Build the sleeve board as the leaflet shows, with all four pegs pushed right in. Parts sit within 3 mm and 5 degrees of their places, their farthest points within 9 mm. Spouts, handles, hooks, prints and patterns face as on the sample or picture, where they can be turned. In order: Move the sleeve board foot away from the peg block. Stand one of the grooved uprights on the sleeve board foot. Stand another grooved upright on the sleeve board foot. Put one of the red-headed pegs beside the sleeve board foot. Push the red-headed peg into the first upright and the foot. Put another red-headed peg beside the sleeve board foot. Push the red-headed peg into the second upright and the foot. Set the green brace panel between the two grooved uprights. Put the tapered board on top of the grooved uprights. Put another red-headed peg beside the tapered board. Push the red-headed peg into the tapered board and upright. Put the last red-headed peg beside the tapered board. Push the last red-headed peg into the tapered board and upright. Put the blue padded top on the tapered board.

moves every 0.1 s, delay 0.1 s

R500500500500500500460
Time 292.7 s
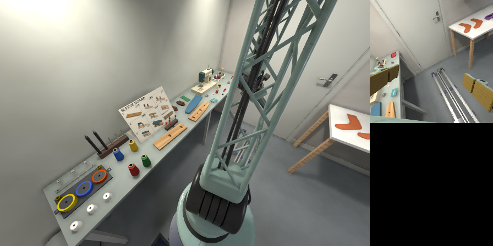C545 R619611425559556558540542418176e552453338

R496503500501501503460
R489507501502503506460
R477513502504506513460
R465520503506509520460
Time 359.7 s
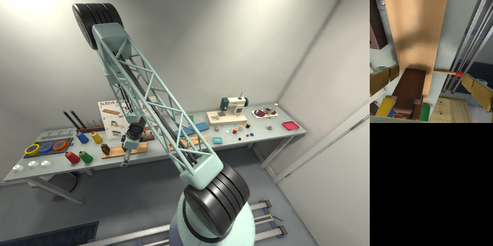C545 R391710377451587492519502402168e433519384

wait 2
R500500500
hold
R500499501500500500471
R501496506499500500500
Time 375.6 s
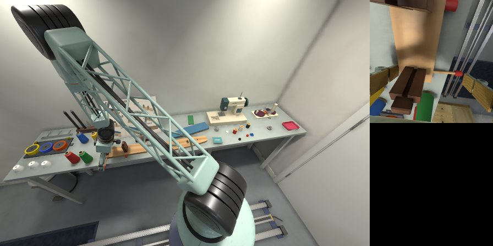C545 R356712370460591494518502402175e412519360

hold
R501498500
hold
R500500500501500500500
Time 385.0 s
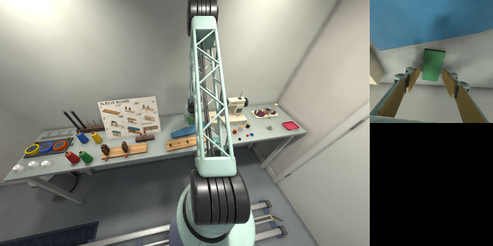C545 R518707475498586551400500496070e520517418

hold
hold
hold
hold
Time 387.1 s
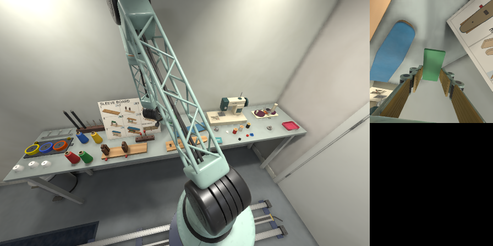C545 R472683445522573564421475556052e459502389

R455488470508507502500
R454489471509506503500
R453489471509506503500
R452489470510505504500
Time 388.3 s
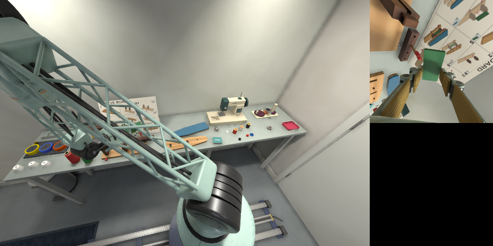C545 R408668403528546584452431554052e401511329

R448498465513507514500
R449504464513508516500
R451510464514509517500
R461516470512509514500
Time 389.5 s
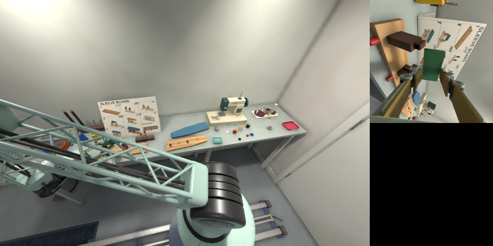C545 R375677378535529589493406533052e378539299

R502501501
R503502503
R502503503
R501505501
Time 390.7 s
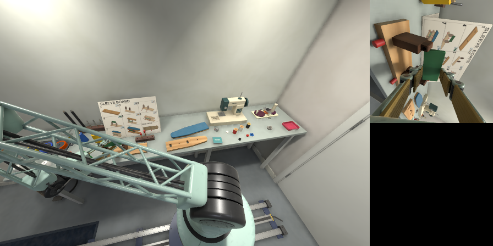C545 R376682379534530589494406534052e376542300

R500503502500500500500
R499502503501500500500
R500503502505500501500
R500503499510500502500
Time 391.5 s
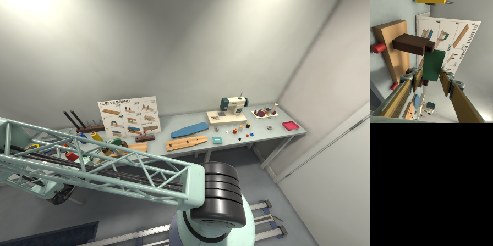C545 R376685379534514593497401515052e371556298

R500505497507500502500
R500506498507500501500
R500506498506500501500
R501505498505500501500
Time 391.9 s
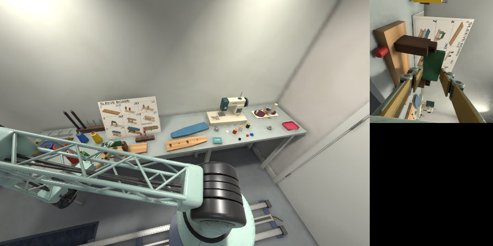C545 R376688378534505594500400505052e368566296

R501504499504499501500
hold
hold
hold
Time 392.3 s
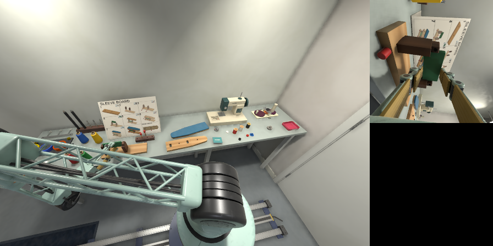C545 R376689377533501594501400500052e367572296

R499504499500501499514
R499509499
R499512499
R500510500499500500500
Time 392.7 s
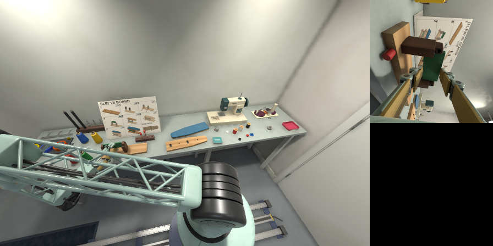C545 R376691377534500594500400500052e367574296

R500507504491500499500
R499504508483500497500
R499503510477500496500
R498505510474500496500
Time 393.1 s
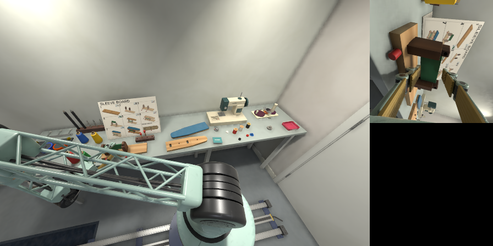C545 R375694379534513593496401516066e368570297

R498504509473501496500
R498502508472501496500
R499501508471501496500
R499500508471501496500
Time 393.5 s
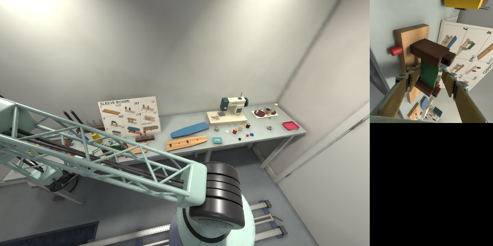C545 R375696383537541584489413547066e375548306

R498502508472501496500
R498503507473500496500
R499504506475500497500
R499504505478501498500
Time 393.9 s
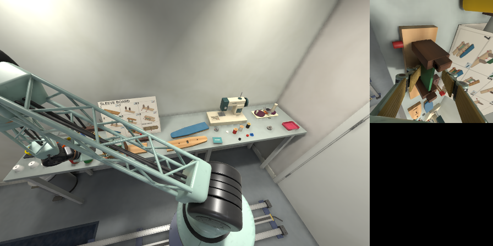C545 R374697386541567561484439578066e385532320

R499504503484501498500
R500502501489501499500
R500498497494500500500
R501494495
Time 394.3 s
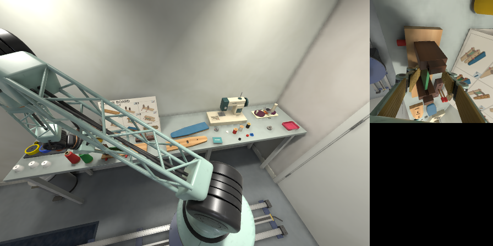C545 R374698387544579543482461590066e390529330

R495488489
R490480485
R492466489
R497458496
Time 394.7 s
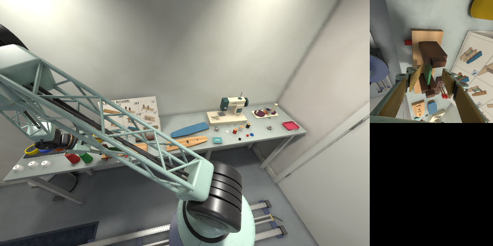C545 R372693383544580541482462591066e392524327

R501471500
R501490500
hold
R500501501
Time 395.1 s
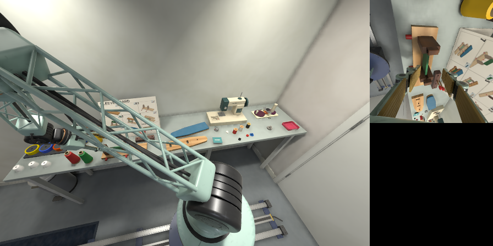C545 R371681381543580541482463591066e397515325

hold
hold
R506498500500496499536
R513496500500491497500
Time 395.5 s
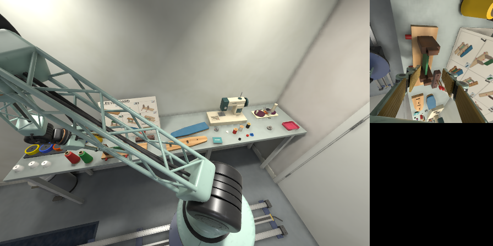C545 R371681382544580542482463591066e396516325

R524493501500484496500
R532491501499477495500
R538490503498472494500
R541491504497470492500
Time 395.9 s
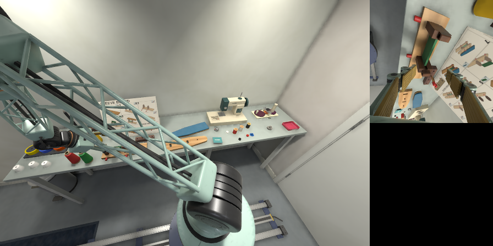C545 R381679382538578550460465584092e401508322

R540495507495470491500
R539496509494471491500
R537498511493472491500
R535501511493473491500
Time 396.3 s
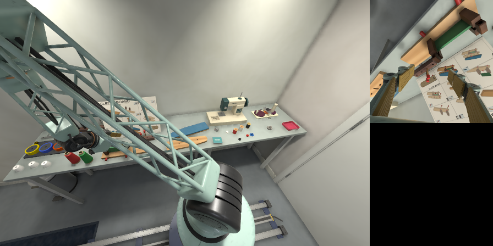C545 R398676385520578559422476558102e411496323

R533503511493474492500
R532505510492474492500
R531506510492475493500
R530507509492476494500
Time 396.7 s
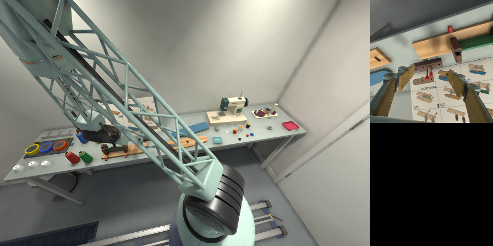C545 R414677390504583555402493517102e422490335

R529508509492477494500
R529508508492478495500
R529508508492478496500
R529508508493478497500
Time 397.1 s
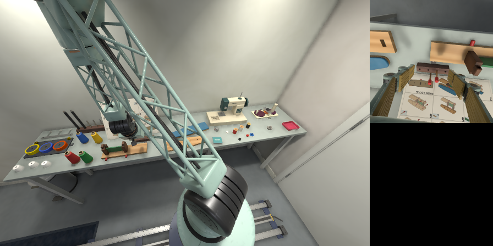C545 R427681394493589545402501482102e435488350

R529508507494479498500
R529509507494479498500
R529508507494479499500
R529508506495479500500
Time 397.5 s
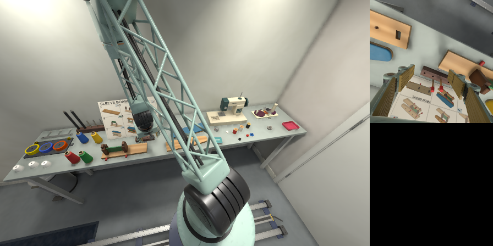C545 R440685397483593533413502451102e451488367

R530508505495479501500
R530508505496480502500
R530507505497480503500
R530507505498480503500
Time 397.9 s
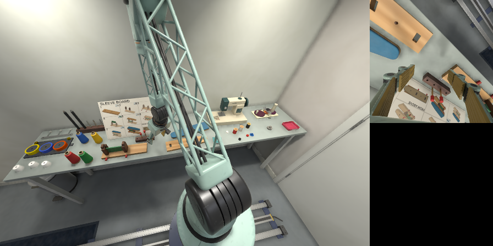C545 R453688399473594521433497426102e471490383

R531507505498481504500
R531507504498481505500
R532506503499481505500
R533506503500480506500
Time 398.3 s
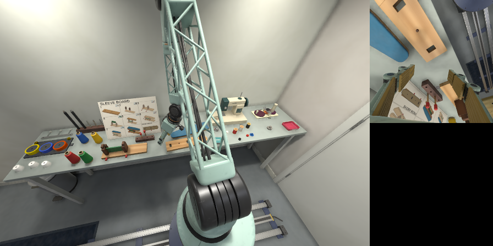C545 R465691401464593511454493411102e494494396

R535506503501480507500
R537507502502479507500
R536507502503479507500
R538506502503479508500
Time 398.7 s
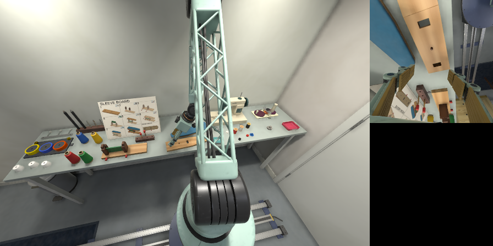C545 R482694403452588499489493401102e519500406

R540506501504478508500
R538506500504480507500
R528505499502485505500
R517503499501491502500
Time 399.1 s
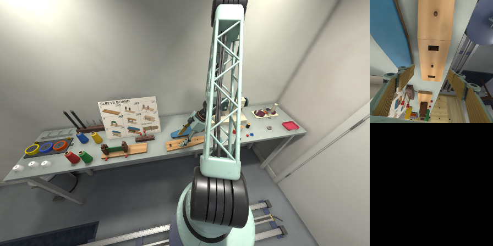C545 R498696403444582488520499402102e543508411

hold
R500500500500499499500
R499500500
hold
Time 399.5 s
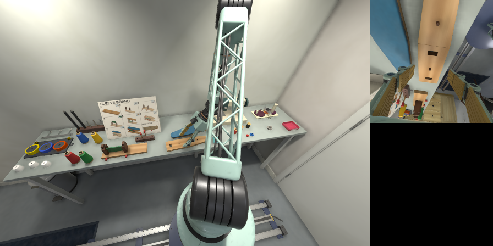C545 R501696403444581485525500403102e549510411

R498502500
R495508499
R492514498
R489520497
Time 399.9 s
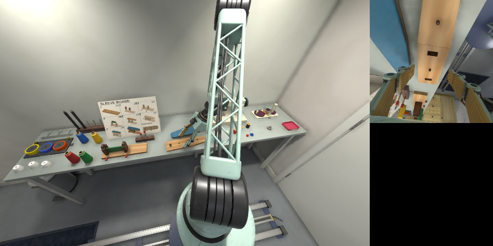C545 R500699402444581485525500403102e547511412

R489521497
R492517498
R496509499
R498503499
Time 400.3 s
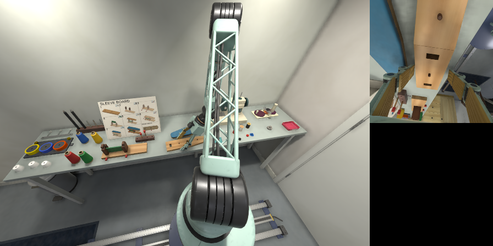C545 R496707402444581485525500403102e544519418

hold
hold
R500500501
hold
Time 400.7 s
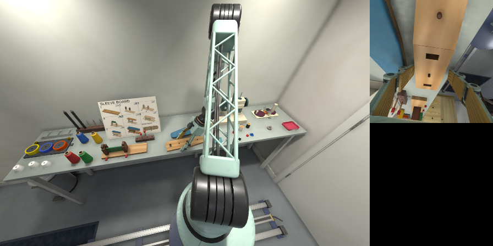C545 R496707401444582485525500403102e544520419

R500500500500500500472
hold
hold
hold
hold
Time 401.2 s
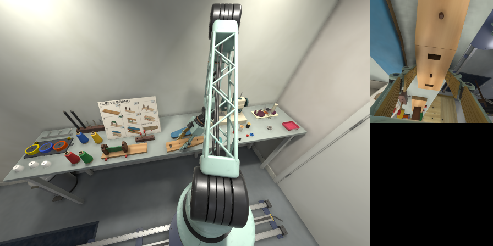C545 R496707401444582485525500403085e544520419

hold
hold
R500495500
R498488500
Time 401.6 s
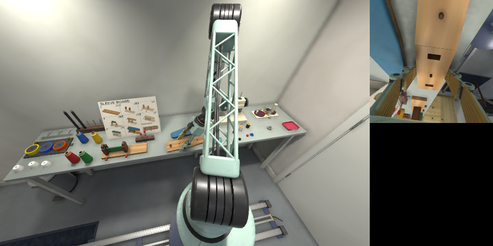C545 R496707401444582485525500403085e544520419

R490477499
R480468498501499499500
R465467496500498499500
R451470494500497500500
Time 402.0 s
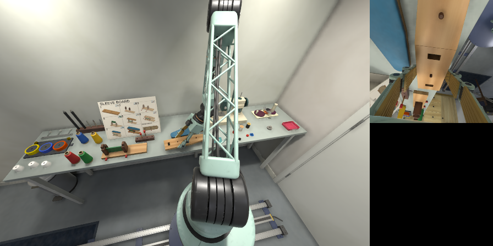C545 R493700401444582486525500403085e538511413

R442475494499497501500
R441478493499498503500
R440480493500498504500
R439482493
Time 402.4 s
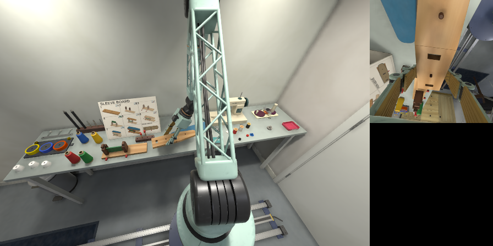C545 R468687398446582483529499404085e514499405

R438482492500499503500
R439483492500500504500
R439484492
R438487492500501504500
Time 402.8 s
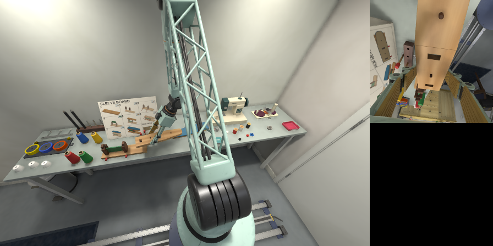C545 R445680395445581482531499405085e492493395

R438489491
R438490491500502502500
R437492491501503502500
R437495491501504501500
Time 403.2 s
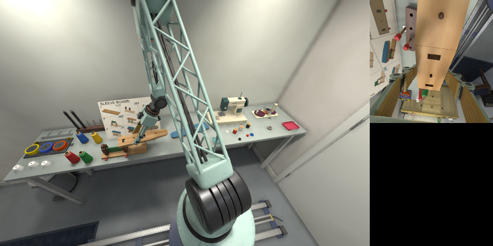C545 R414674390443580482530499405085e473491385

R438497492501505500500
R441499492501506500500
R454504494501507500500
R469510496501506500500
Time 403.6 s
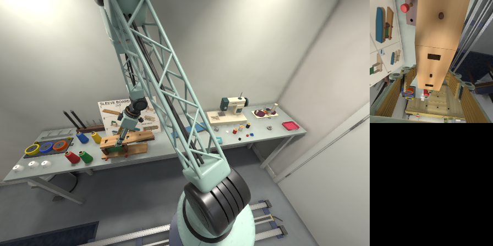C545 R387673386443581486524500403085e454491373

R485511498
R496510500500502501500
R501506502
R501503502500500500500
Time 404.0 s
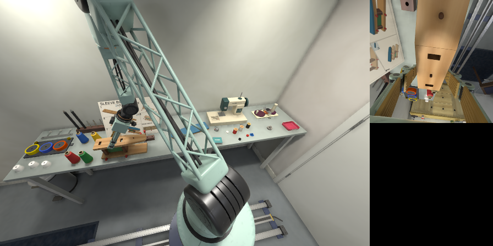C545 R378677384442581490518500402085e446494371

R501500501
hold
hold
R501501500500501499500
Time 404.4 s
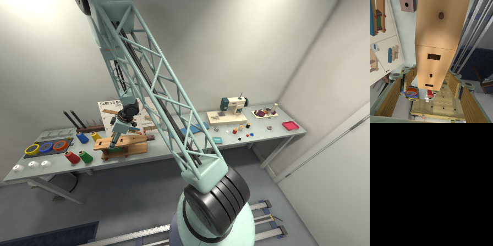C545 R378678384442581490518500402085e446495372

R501502501500501498500
R500503501501501498500
R500503500
R500504500
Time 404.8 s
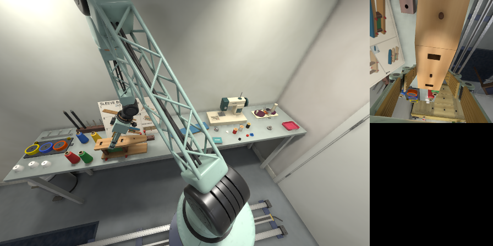C545 R378679385443582490517500401085e445495371

R501505500
R501506500
R501507500
R500510500
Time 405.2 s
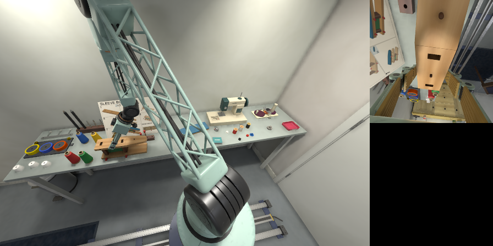C545 R378680385442581490516500401085e445497373

R500512500
R500500500500500499500
R500499500501500497500
hold
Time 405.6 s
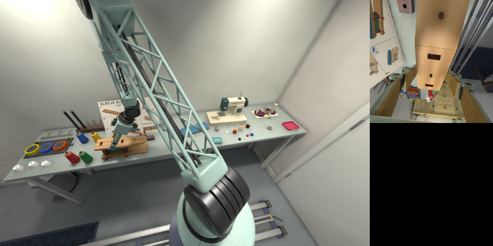C545 R379680385441580490516500401085e446497373

hold
hold
hold
R501500500500500497500
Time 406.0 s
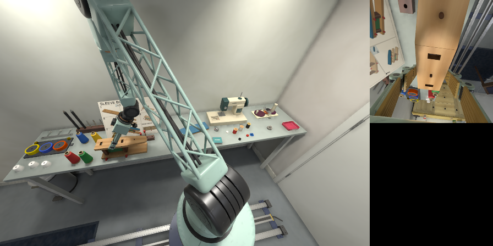C545 R378680385442581491516500401085e445497373

hold
R501502500501500497500
R501503500
hold
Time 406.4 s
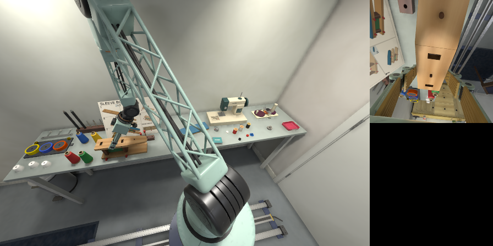C545 R378680385442581490517500401085e445497373

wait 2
R500502500
R501502499
R500502499
R499502499
